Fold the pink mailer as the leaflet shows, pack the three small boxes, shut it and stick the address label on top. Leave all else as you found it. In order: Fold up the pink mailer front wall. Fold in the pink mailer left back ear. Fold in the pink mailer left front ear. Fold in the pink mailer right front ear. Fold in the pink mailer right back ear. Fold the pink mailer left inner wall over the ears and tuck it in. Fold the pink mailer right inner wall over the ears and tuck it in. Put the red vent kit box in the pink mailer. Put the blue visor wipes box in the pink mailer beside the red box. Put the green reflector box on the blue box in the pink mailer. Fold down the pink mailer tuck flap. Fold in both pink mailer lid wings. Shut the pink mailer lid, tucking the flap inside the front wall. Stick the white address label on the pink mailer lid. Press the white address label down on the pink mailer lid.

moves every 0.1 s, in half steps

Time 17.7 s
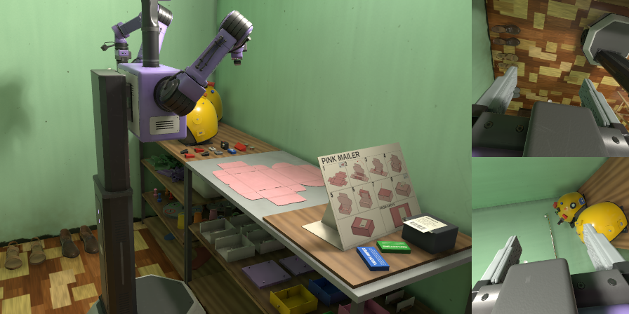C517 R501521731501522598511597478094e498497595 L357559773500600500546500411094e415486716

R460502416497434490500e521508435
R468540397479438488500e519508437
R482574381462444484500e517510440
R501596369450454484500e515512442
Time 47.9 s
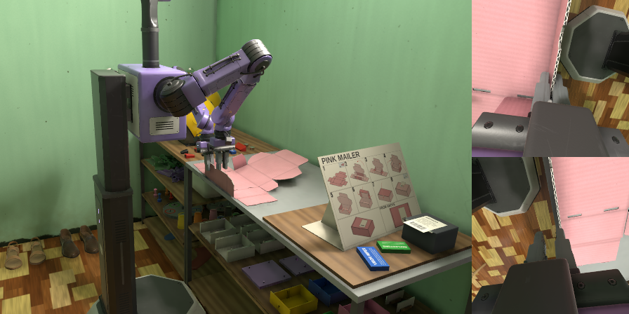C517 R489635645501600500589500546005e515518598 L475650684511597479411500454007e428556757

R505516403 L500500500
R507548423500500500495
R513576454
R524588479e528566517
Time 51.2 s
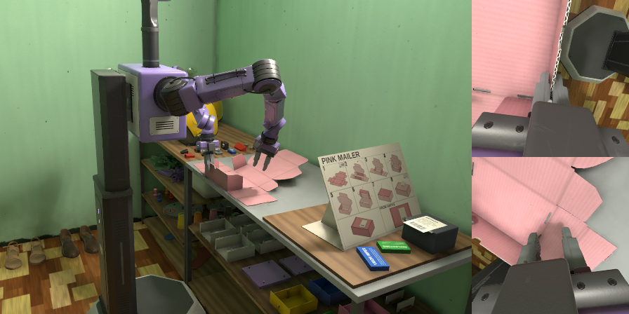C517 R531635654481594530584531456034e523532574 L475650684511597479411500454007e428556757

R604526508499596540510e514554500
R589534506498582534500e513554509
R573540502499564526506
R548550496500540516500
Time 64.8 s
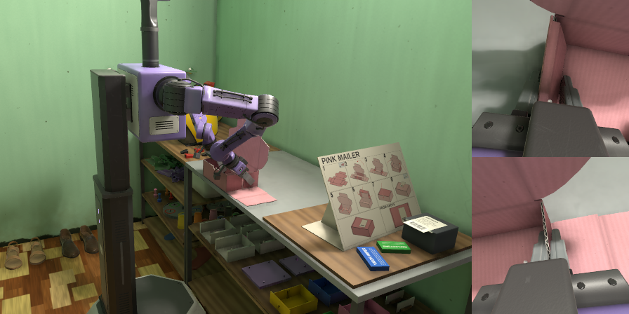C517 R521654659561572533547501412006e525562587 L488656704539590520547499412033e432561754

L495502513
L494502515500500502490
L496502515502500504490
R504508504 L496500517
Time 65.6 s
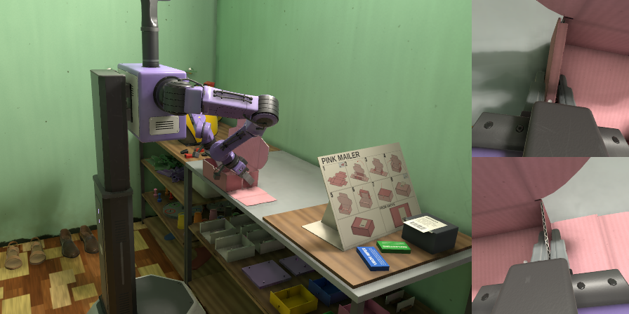C517 R521654660561572533547501412006e525562588 L487656706539590519547499412018e430560756

R506508501
L501502506
L501502506502500502493
L501502506502502500493
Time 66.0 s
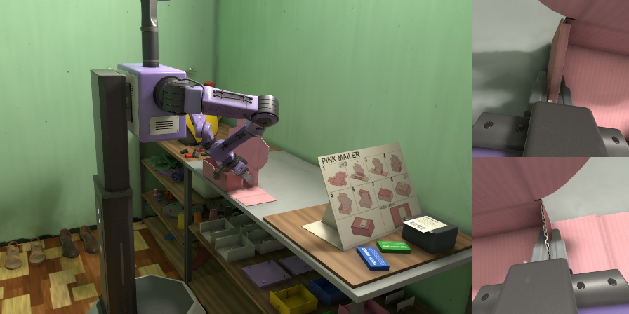C517 R521654660561572533547501412006e525562588 L487656706539590520547499412014e430560756

L500502504502502500493
L500502504502502500493
L500502502500502500494
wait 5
L500508500
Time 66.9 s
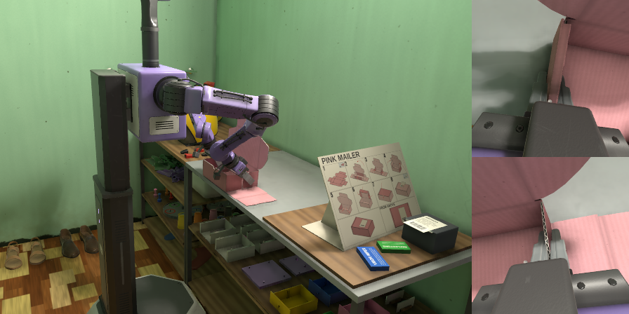C517 R521654660561572533547501412006e525562588 L487656706538590521547500412013e430560755

L500516498
L500524496500500500500
L500532496
hold
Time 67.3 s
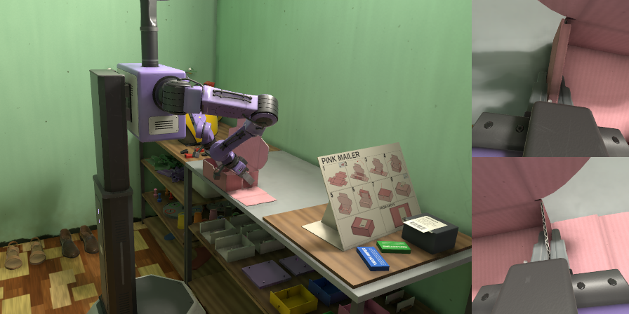C517 R521654660561572533547501412006e525562588 L487656706538590521548500412013e431560755

L498532496498500498506
L498532496
hold
hold
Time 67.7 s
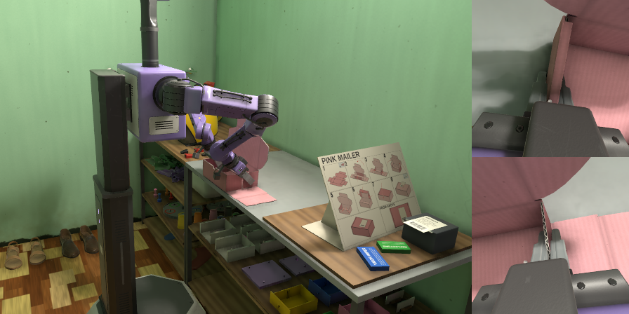C517 R521654660561572533547501412006e525562588 L487657706538590521548500412014e431561755

L500524496500500500509
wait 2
L502520498
hold
L502520498502500496500
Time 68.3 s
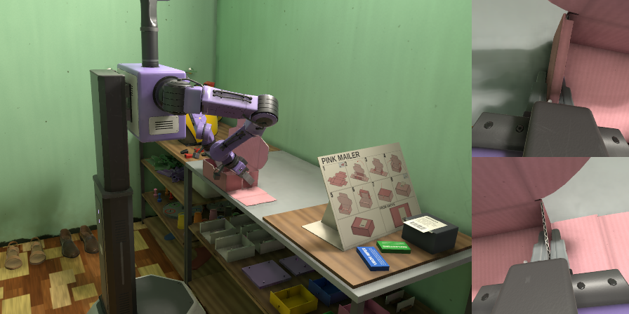C517 R521654660561572533547501412006e525562588 L487658706537591520548500412014e431561755

hold
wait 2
R506508501503500494522 L502516498
R504508502502500496500 L502512498502500496492
R489506505491500513500 L502508498
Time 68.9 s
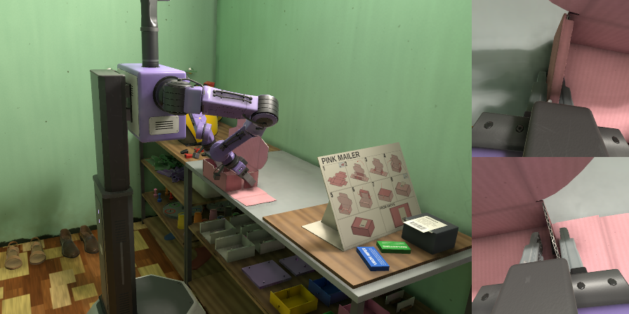C517 R521654660560573533547501412028e525562588 L487658706537591520547500412013e431561755

R471500507480500533500 L502504498502500496500
R458494517476500539500
R455488525480500535500
R464490538488498521500
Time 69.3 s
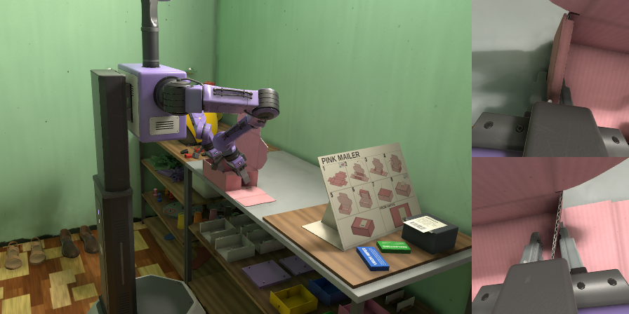C517 R514653663543587523547500412028e525557591 L487658706537591520547500412013e431561755

R479494547 L502504502
R500498552
R514502553
R523502544
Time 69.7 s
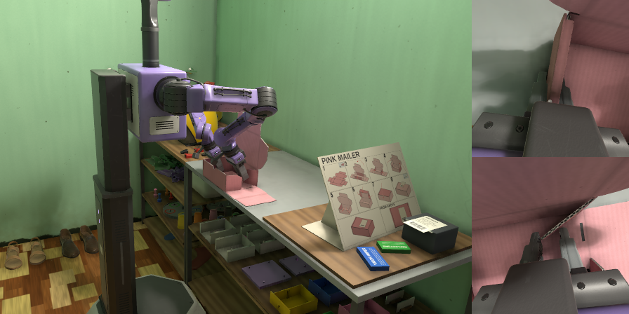C517 R514653672541589522547500412028e524556598 L487658706537591520547500412013e431561755

R524502533
R518500518500500500500
hold
hold
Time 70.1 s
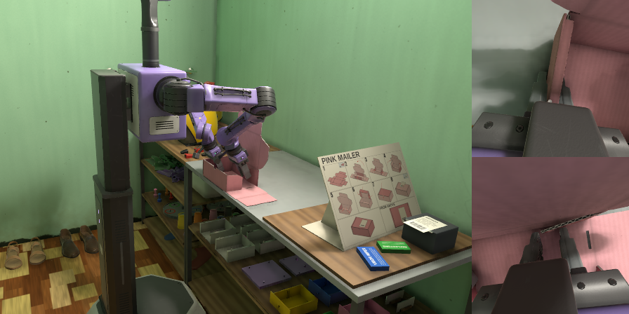C517 R516653675541589522547500412028e524556600 L487658706537591520548500412013e431561755

R504502502
hold
hold
hold
R500498496
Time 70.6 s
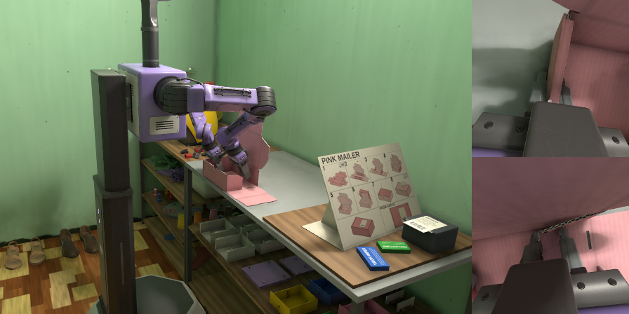C517 R516653675541589522547500412028e524556601 L487658706537591520548500412013e431561755

R487486477e506496479
R475472455
R471458437500500504500
R480450428501498508500
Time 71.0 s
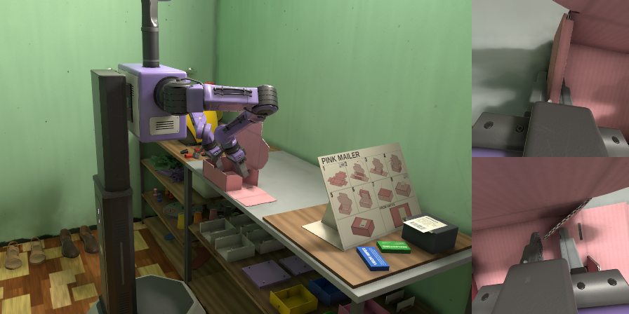C517 R513649669540589522548501412028e525554595 L487658706537591520547500412013e431561755

R495442424502496516500
R511438422503494522500
R529446418507496523500e490464348
R542458415512498521495e474484332 L504504502
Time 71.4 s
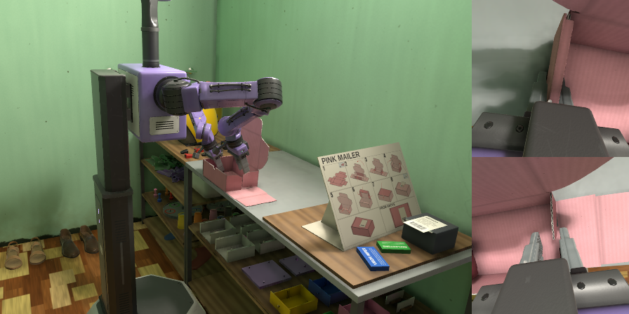C517 R514638655530592525549508413028e525545574 L487658706537591520547500412013e431561755

R558478409520502516500e455508320 L517504510
R569494403525504509487 L532504516
R577506400529506507500 L532502518
R579512402529506507494
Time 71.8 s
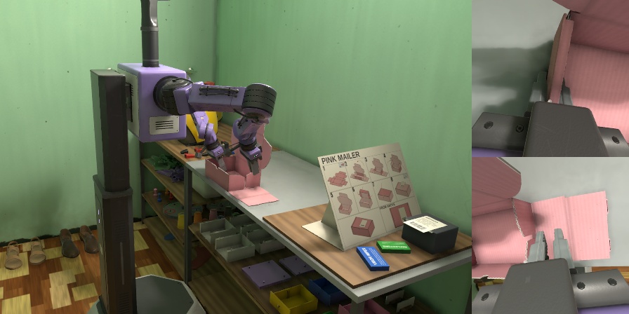C517 R525636638523590538547524415013e515548543 L490658707537591520547500412013e432560754

R574524407527506507500
R565536414525504505495
R555556421521502506500
R546566430517502506500
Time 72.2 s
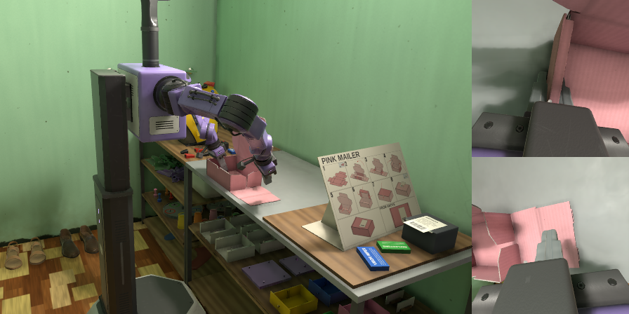C517 R536641623521583552543539419000e501553526 L491658708537591520547500412013e432560754

R531552454510500503500 L502504504
R515528476
hold
hold
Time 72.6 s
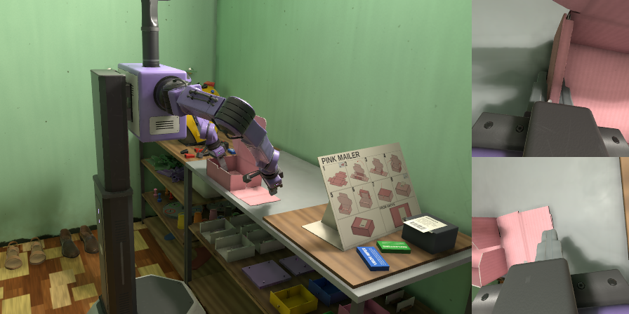C517 R540648617520581556543544421000e499555525 L491658708537591520547500412013e432560754

hold
R500500502
hold
R498510502500500502500 L502504504500500496500
R496528500502500502500 L502504504495500493500
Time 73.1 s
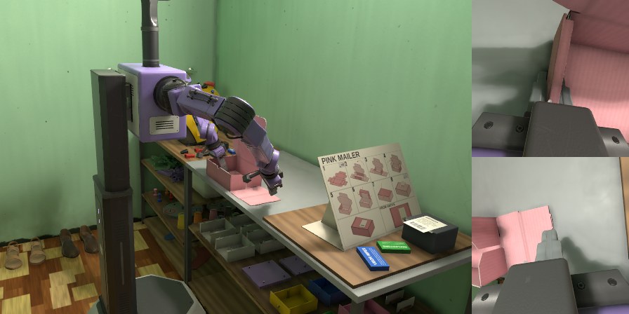C517 R540648617520581555543544421000e500554525 L491658708537591520548500412013e432560754

R496546498504500504500 L502504504491500491500
R494554499 L501502506489500489500
R491544509504500502500 L501502506491500491500
R485528524
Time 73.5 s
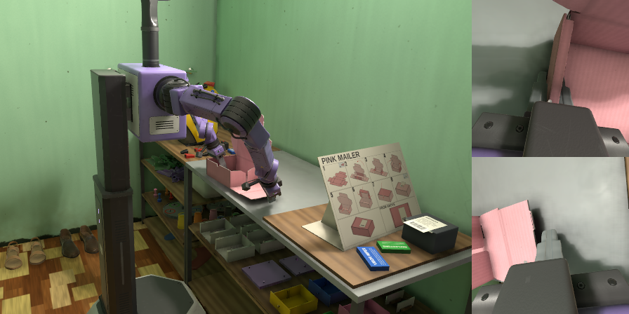C517 R539656617519580557542546422000e504555529 L491658708540590514548492412013e428560756

R480500535 L502504504
R480470537
R482446536
R482432536
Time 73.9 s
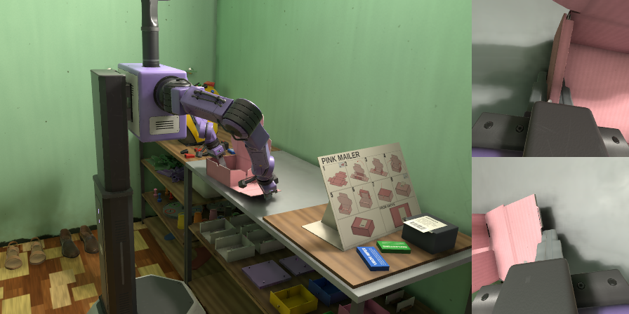C517 R536653622519580557542546422000e504556530 L491658708540591514547492412013e428560757

R479428543
R475430547
R474436549 L504502498499502494500
R472438554 L504504498502502496500
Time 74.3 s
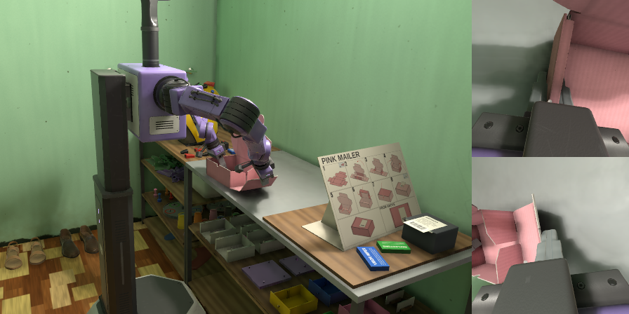C517 R532641630519580558542547422000e503555528 L491658709540591514548493412013e428560756

R468446558 L504504498506502497500
R467454564 L504504498508500499500
R464468571500500500512 L504504498508500499500
R462482573 L504502498506500499500
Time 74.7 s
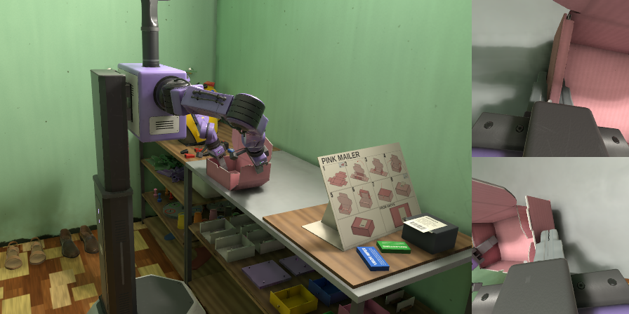C517 R527633640519580557542546422012e508552533 L491658709537591519548498412013e431560755

R460500573500500500522 L504502498504502498500
R462518571
R466530568498500498536e546528581
R465538564494500497500
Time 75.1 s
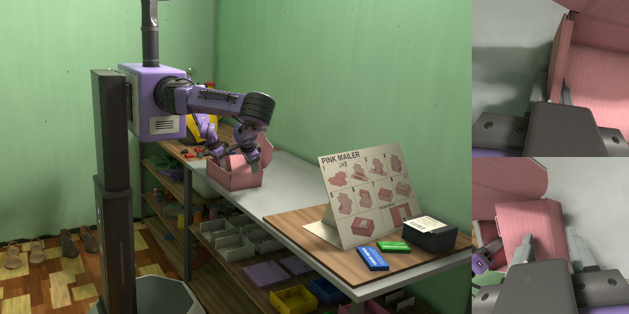C517 R520634653519580557542546422064e517554546 L491658708537591519547500412013e432560754

R468542558485500492508
R473544547474500487500
R484544532466500482492
R494540515461500478500
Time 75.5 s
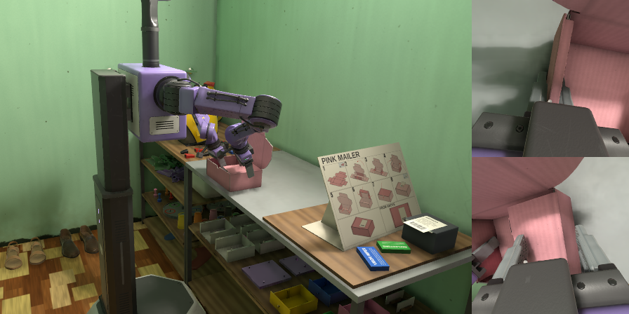C517 R515642661524585546544533416064e524558564 L491658708537591519547500412013e432560754

R500538500459500479492
R503540492459500479500
R505540491466500482493
R503538494476500487500
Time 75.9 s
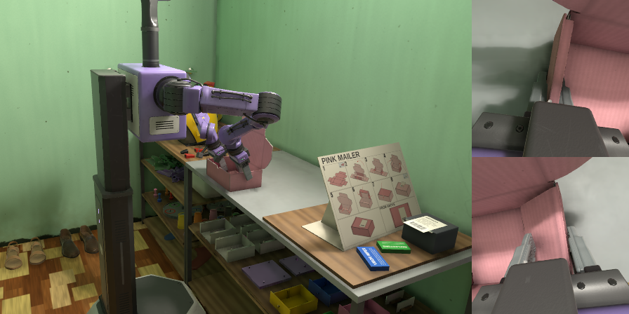C517 R515648661536590525547506412049e526558581 L491658708537591519547500412013e432560754

R503536494487500493500
R502534496
R504530496498500500496
R503526494
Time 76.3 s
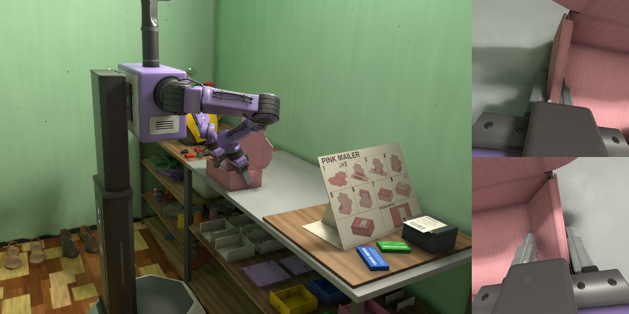C517 R516654661538590520547500412045e526560585 L491658708537591519547500412013e432560754

R505520491500500500494
R507512489
R507504491500500500492
R507500491
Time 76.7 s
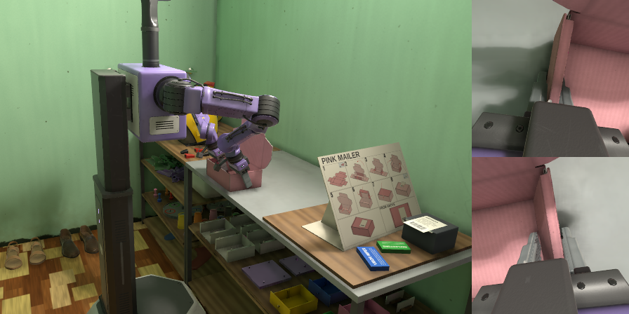C517 R516657659538590521547501412033e526561584 L491658708537591519547500412013e432560754

R507500489498500498490
R509500489498500498500
R507500489498500498490
R509498489e499504490
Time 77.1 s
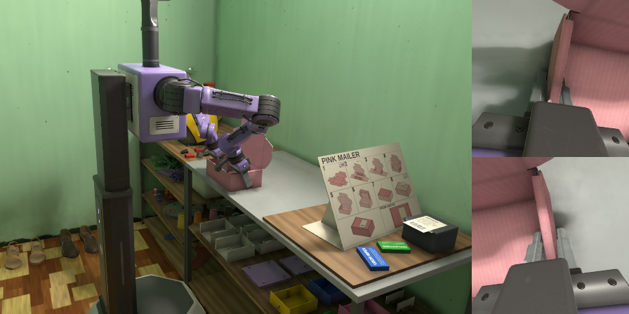C517 R517656658538590522547502412019e526561582 L491658708537591519547500412013e432560754

hold
R505498493496500498500
hold
R504500496
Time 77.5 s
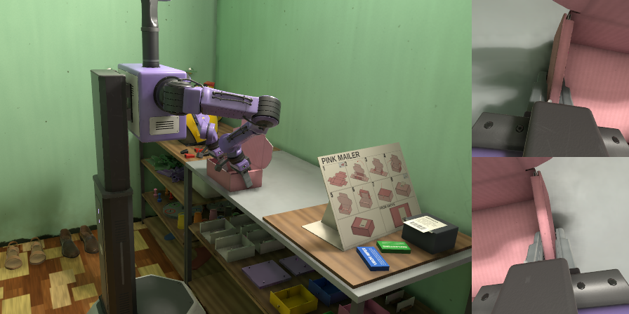C517 R518656657538590521547501412018e526561581 L491658708538591519547499412013e432560754

R504500496498500498493
hold
R502500498 L500504504
hold
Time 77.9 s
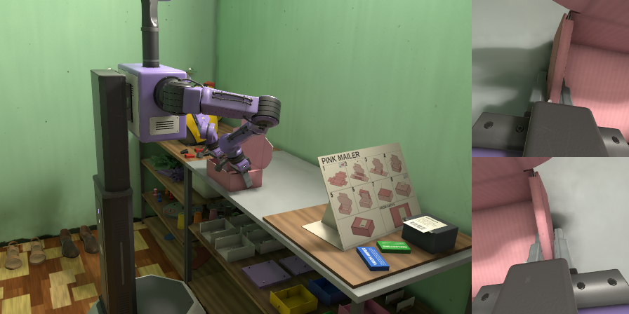C517 R518656657538590521547500412014e526561581 L491658708537591519547499412013e432560754

R502500500498500500500
R502500500498500500493
R502500500498500500493
R500498500500500500494
hold
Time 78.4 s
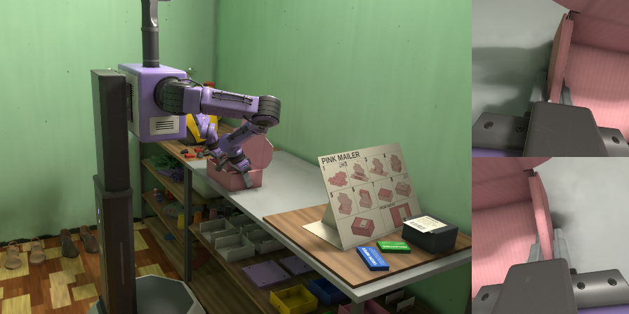C517 R518656657538590520547500412013e526561581 L491658708537591519547499412013e432560754

hold
hold
R500508500
R502516502
R502522502
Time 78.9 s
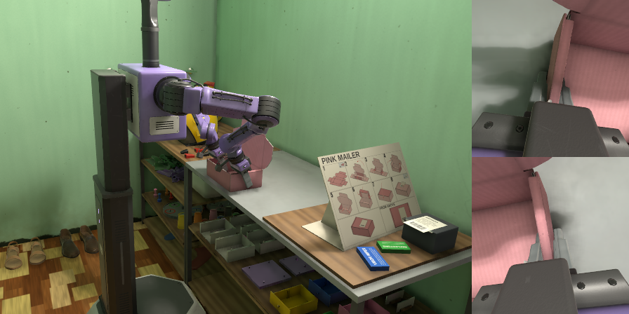C517 R518656657538590520547500412013e526561581 L491658708537591519547500412013e432560754

R502528502
R502530502
R502530500500502500506
R502530502 L502502504
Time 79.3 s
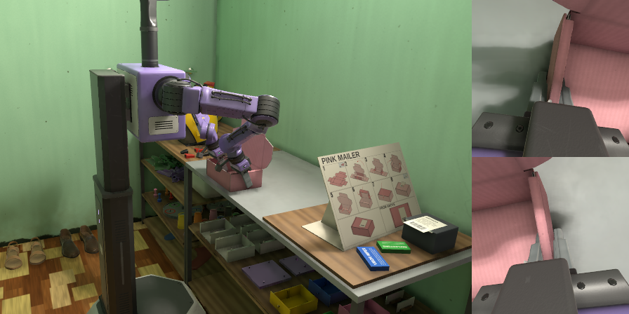C517 R518656657538590520547500412013e526561582 L491658708537591520548500412013e433560754

hold
hold
R502524502500500500509
R504524500
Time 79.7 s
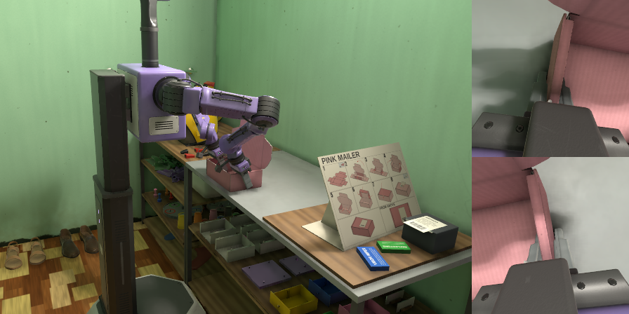C517 R518658657537591520547500412014e526562582 L491658708537591520548500412013e432560754

hold
hold
hold
hold
R504506502 L504498502
